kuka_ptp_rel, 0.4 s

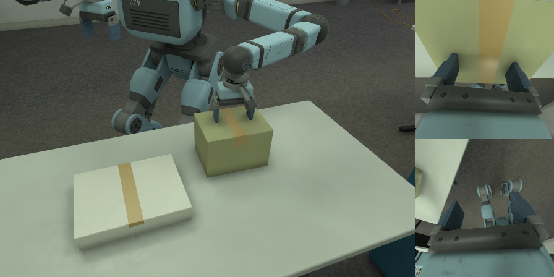R joints 95 3 -77 85 -86 103 -97, 534 94 326, 0 0 -100, 0 -100 0, 94. L joints 60 76 -60 101 83 -92 57, 532 552 151, 0 0 -100, 57 -82 0, 94. Torso joints 189. Camera 1268 813 655, -72 -34 -61, -43 90 1

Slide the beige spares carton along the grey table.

R: PTP_REL {A1 -0.05, A2 0.02, A3 -0.04, A4 0.04, A5 -0.04, A6 -0.05, A7 0.01}
L: PTP_REL {A1 2.16, A2 -1.61, A3 -0.59, A4 -12.64, A5 -0.41, A6 -0.16, A7 -11.07}
L: GRIP(94.0)
